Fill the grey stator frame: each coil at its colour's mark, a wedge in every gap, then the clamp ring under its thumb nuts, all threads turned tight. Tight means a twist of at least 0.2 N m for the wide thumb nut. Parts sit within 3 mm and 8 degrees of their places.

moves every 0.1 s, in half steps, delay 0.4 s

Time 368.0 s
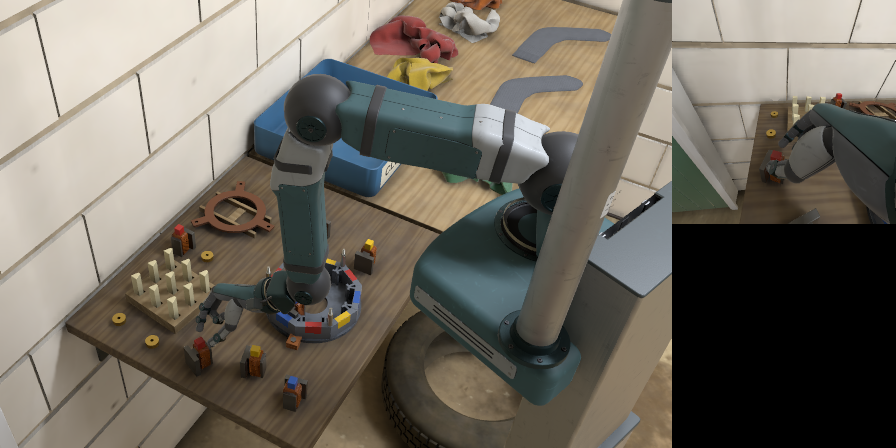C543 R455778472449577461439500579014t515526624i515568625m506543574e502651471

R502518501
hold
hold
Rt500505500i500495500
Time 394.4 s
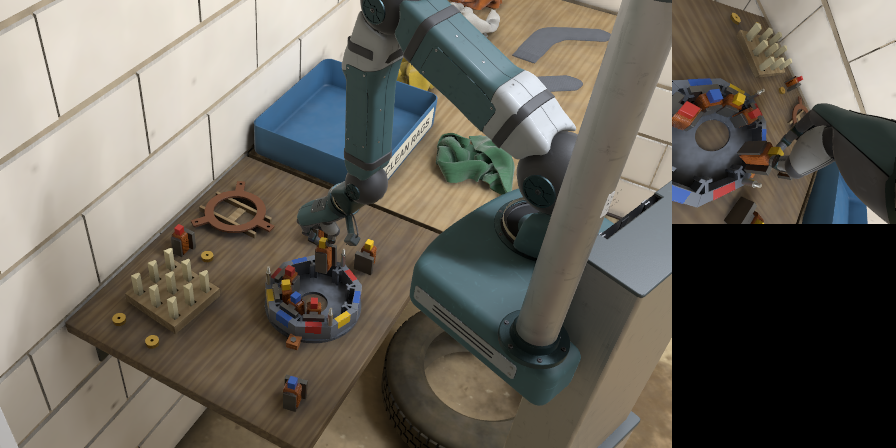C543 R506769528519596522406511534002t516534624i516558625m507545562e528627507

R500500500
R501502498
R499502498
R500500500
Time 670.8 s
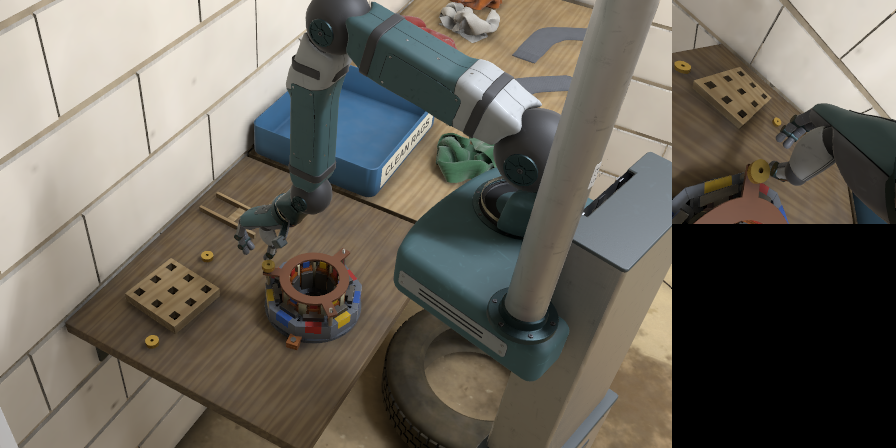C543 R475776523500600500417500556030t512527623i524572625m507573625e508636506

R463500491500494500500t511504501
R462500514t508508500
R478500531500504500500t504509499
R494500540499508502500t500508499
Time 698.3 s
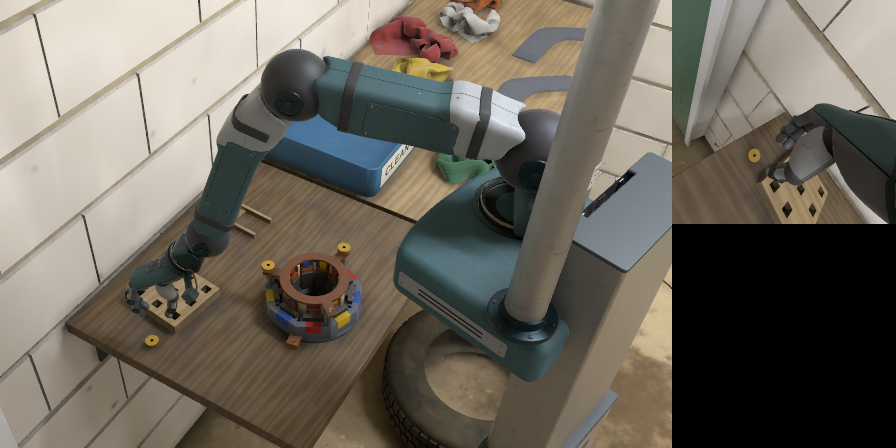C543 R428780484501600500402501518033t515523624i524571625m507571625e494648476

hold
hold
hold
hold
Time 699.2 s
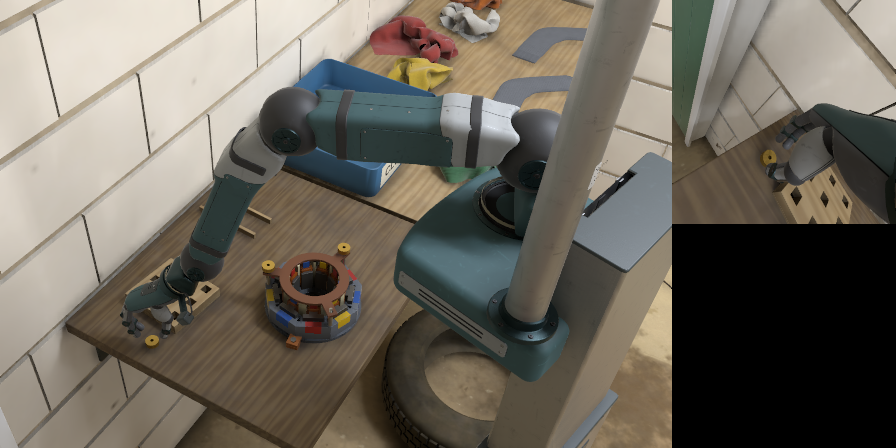C543 R426791483500600500402500517033t515523624i524571625m507571625e493659475

R500518500
R500508500
R500504500
hold
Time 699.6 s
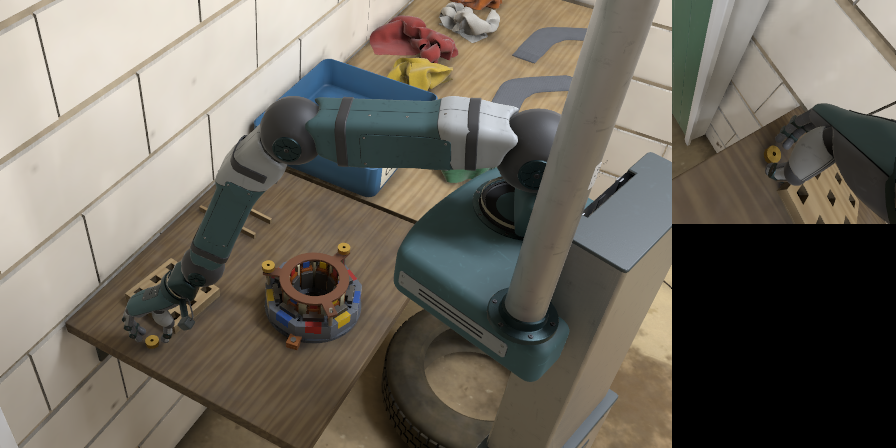C543 R426796483500600500402500518033t515523624i524571625m507571625e493664475

Rt500505500i500495500m500495500
hold
Ri500495500
Rt500504500i500494500m500495500
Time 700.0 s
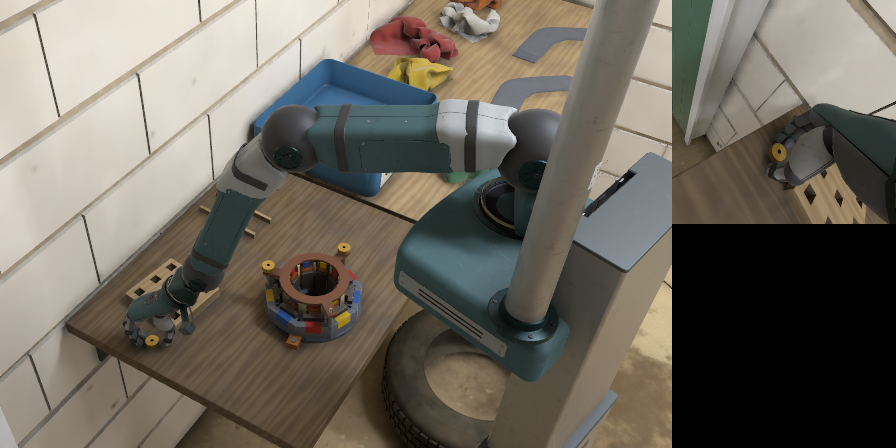C543 R426798483500600500402500518033t515523624i524571625m507571625e494667475

Rt500504500i500495500m500495500
Ri500494500m500495500
R502500501500500500500t500501500i500498500m499500500
Rt501511497i499494498m499496498
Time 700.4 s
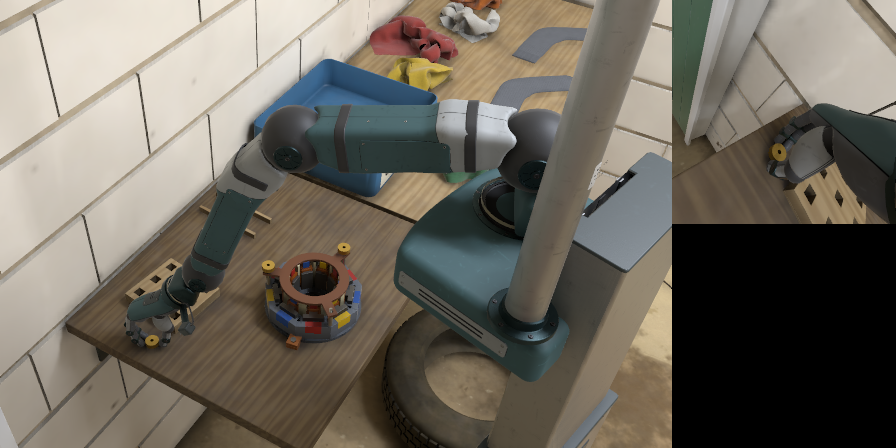C543 R426798483500600500402500518025t515527624i524567626m507566625e494667475

Rt502521493i498490496m499492496
Rt503526490i498487495m500489495
hold
Rt503524491i497485495m500490496
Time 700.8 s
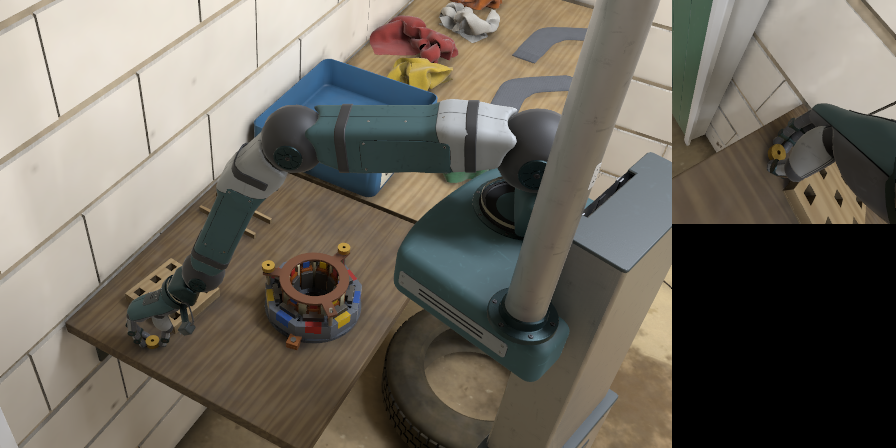C543 R426798483500600500402500518021t515528625i524564626m507563626e494667475

hold
hold
R500488500
R500474500
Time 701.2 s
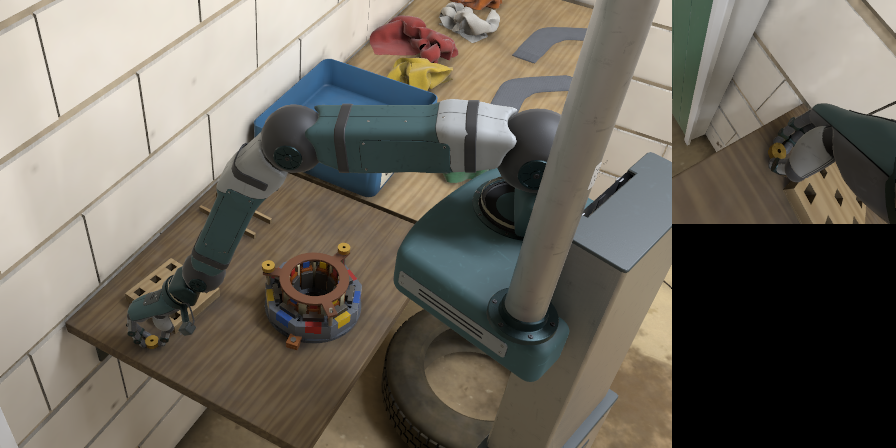C543 R426798483500600500402500518016t515531623i525564626m506561624e494667475

R500452500
R502436501
R514426502
R532426504500502500500
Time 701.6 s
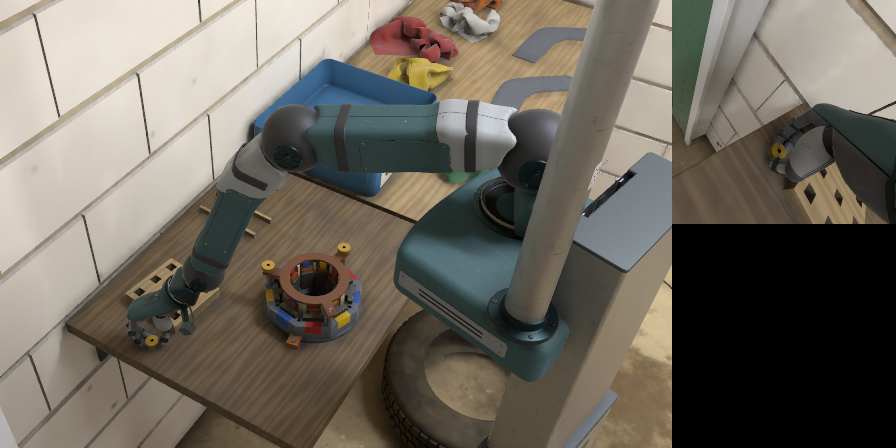C543 R426798483500600500402500518016t515531624i524564626m507561624e494666475

R561426506500504500500
R586428507500506500500
R600442507500506500500
R602460508499506498500
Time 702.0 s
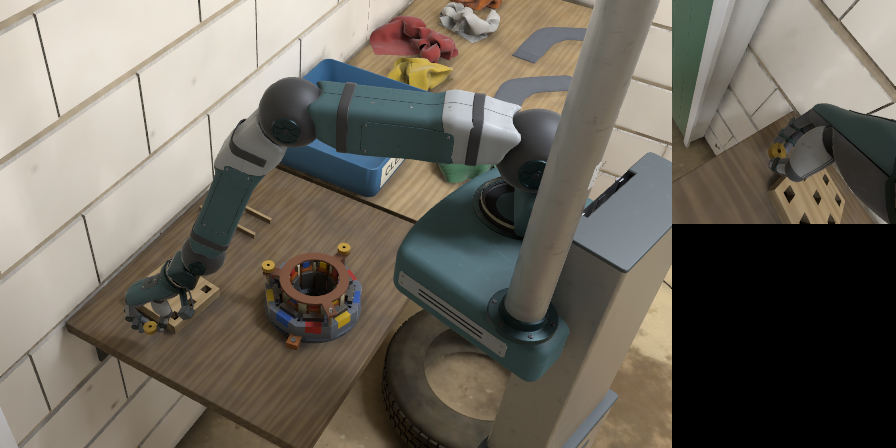C543 R427786483500600500402500518016t515531624i524564626m507561624e493653475

R602480508499506498500
R602494510501508498500
R603500510501508498500
R602500510501508498500
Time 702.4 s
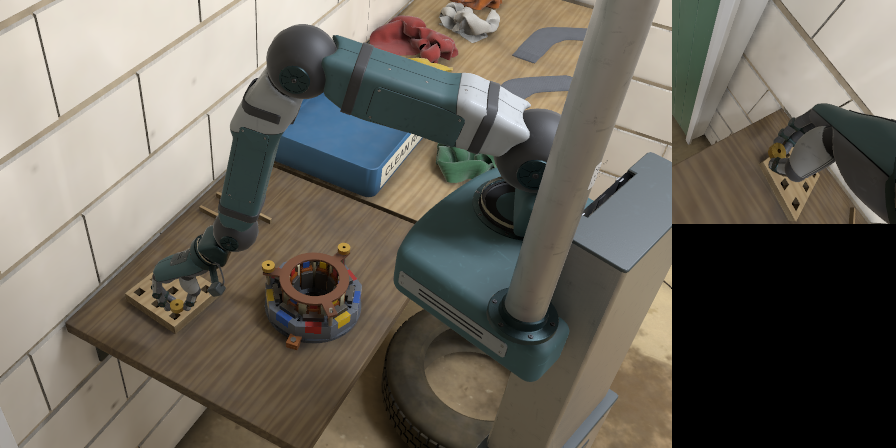C543 R443771485499600500402499521016t515531624i524564626m507561624e496634477

R604502508500510500500
R604502508500512500500
R602502510501512498500
R602502510501512498500
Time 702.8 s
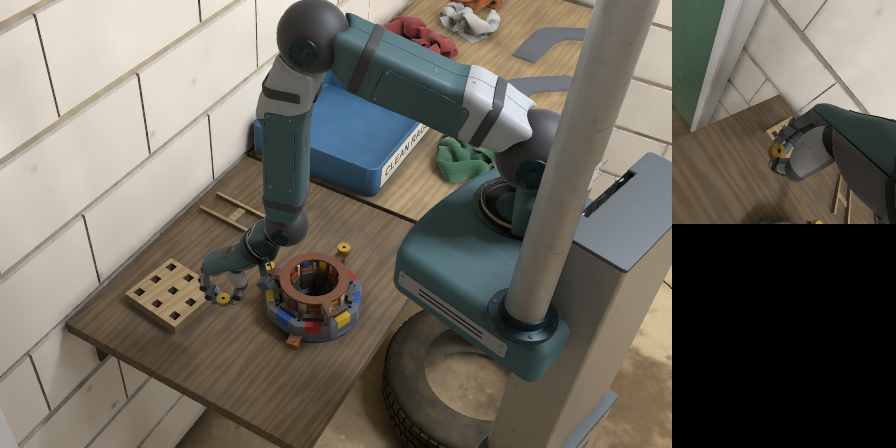C543 R464768486500600500403500526016t515531624i524564626m507561624e499628481

R602502510501514498500
R600504509500516500500
R587514510500516500500
R571522507501514498500
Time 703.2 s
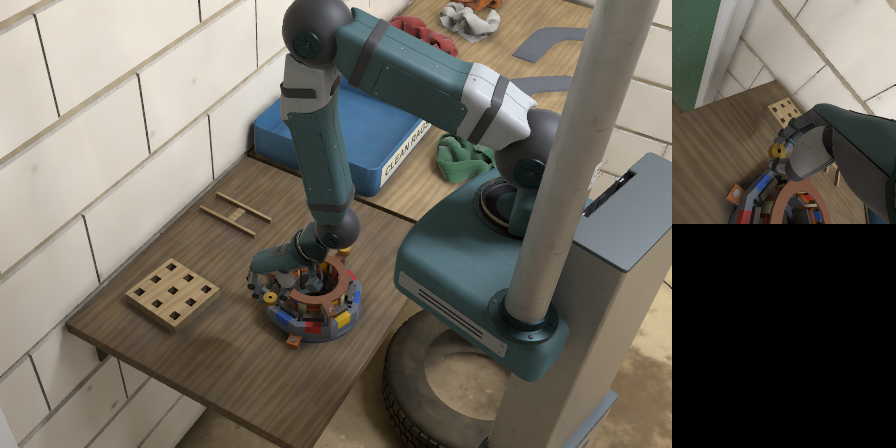C543 R486768488499600500406500534016t515531624i524564626m507561624e501629487

R543522504
R516514503
R504510501
hold
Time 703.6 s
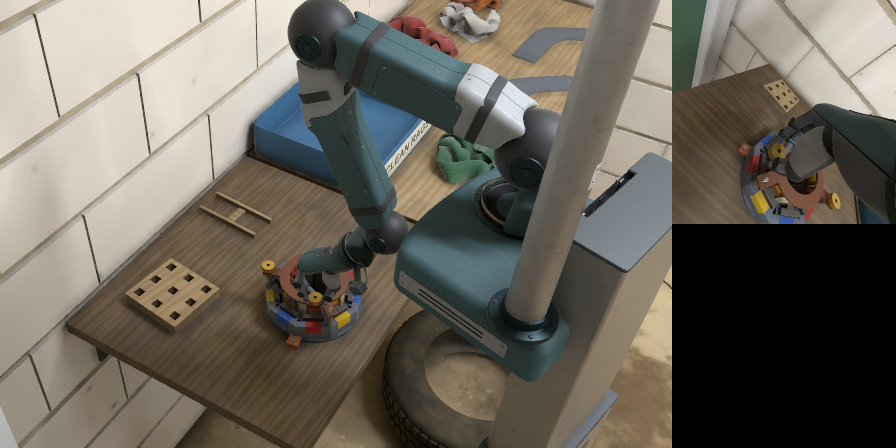C543 R506770489499600500410499544016t515531624i524564626m507561624e502636496

R499502502
hold
R500500500
Rt504524491i498484494
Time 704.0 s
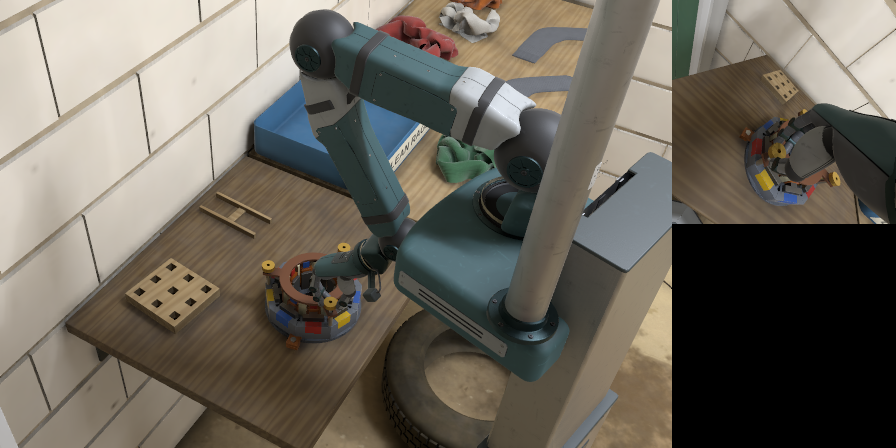C543 R512773490500600500411500546016t515531624i524564626m507561624e503642499

hold
hold
R502502501500502500500
R502504501
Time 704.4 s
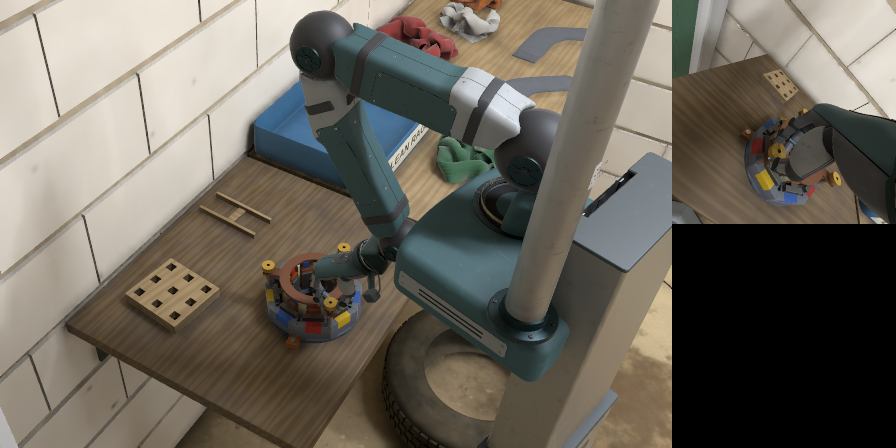C543 R512773490500600500411500546016t515531624i524564626m507561624e503642499

R502506501
R502506501
R500506500
R500506500
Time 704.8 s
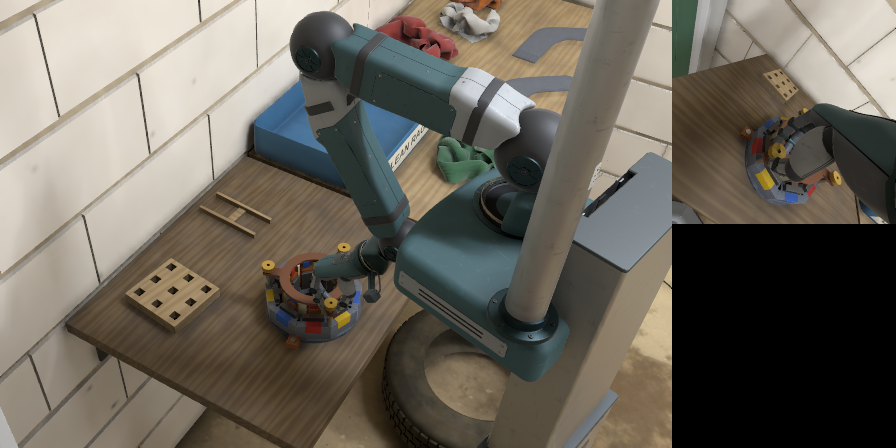C543 R512774490500600500412500547016t515531624i525563625m507561624e503643499

R500506500
R500506500
hold
R501504498t506524491
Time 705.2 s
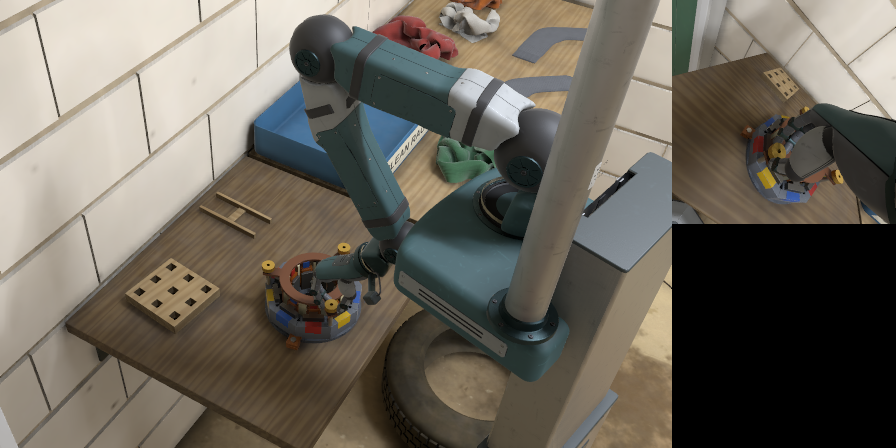C543 R512775490500600500412500547016t515531624i525563625m507561624e502644500

hold
R501500498500500500500
hold
hold
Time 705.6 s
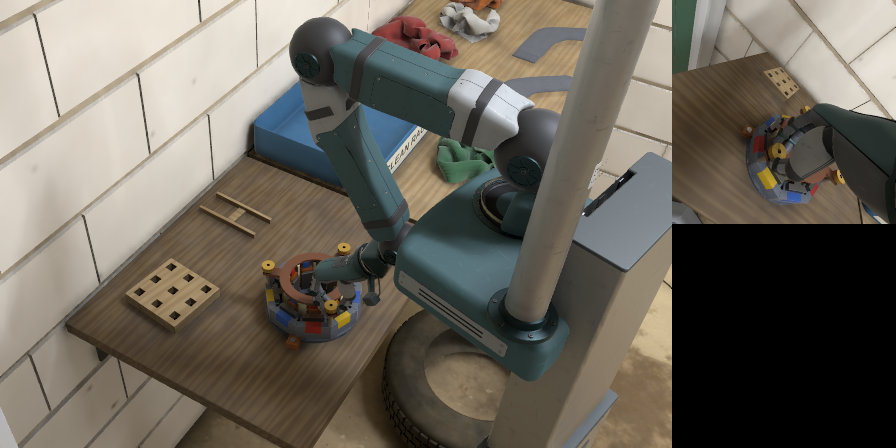C543 R512776491500600500412500547016t514531624i525563625m507561624e502645500

R500500500
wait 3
Rt504515495i497490497m500495498
Rt501503500i499498500m500499500
Rt500498500i500502500m500502500
Rt500497500i501504500m500504500
Rt500493500i501508500m500508500
Rt501492500i499509500m500510500
Rt501494500i499505500
Rm500503500
Ri499499500
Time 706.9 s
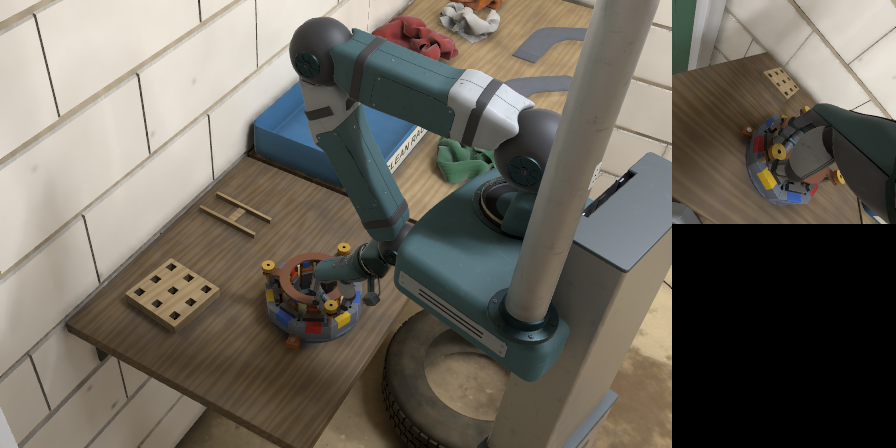C543 R512776491500600500412500547021t514528624i525565625m507563625e502645500

hold
hold
hold
hold
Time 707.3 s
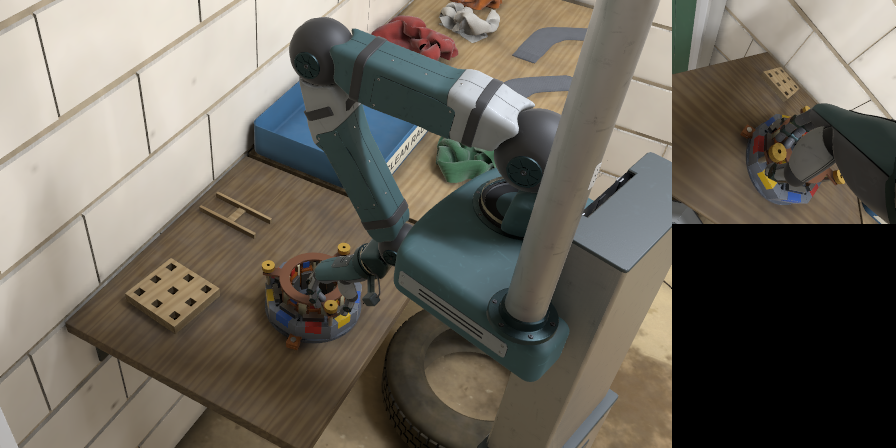C543 R512776491500600500412500547036t515521624i524572625m507572625e502645500

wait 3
R478500489500492500500
R456500480500486500500
R448500493
R456498514t500501500
R473498534500506500500
R491500543499512502500t497504500
R513500539500514500500t493504500
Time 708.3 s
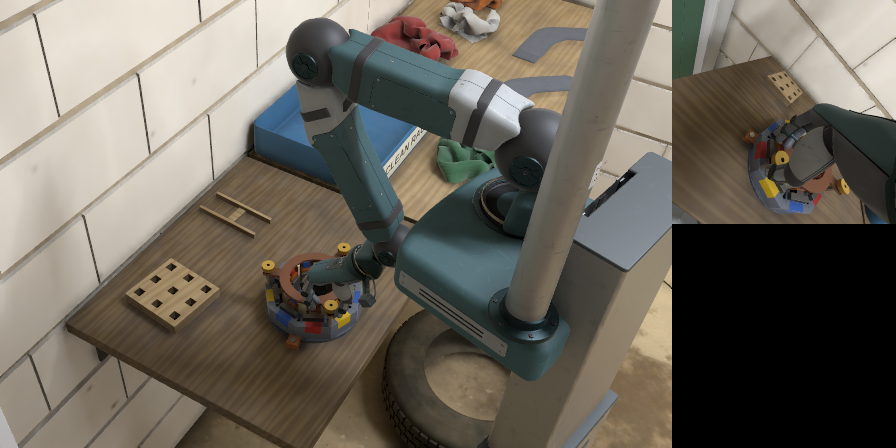C543 R508776489500600500410500543037t515520624i524572625m507572625e501644496

R533500529500514500500t490501500
R542502506t491496501
R539502487t494494501
R524502470501494498500t497491501
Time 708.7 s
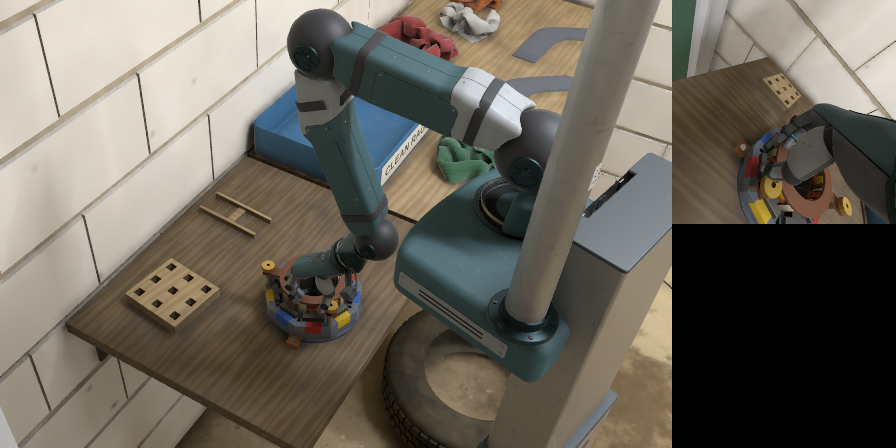C543 R501776494500600500411500546035t522522624i524572625m507572625e502640498

R505502462500488500500t501491501
R489502461500486500500t505493501
R476500470500486500500t509497501
R466500490t511502500
